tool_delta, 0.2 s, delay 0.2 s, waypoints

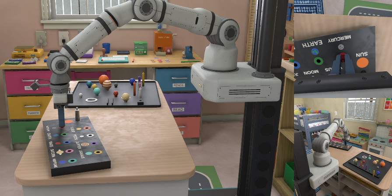R -312 509 1316, -1 100 0, -21 0 98, 10. Base. Camera 553, 0 30 95, 100 -1 0

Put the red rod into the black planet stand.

R500500500499499501514 B500500500
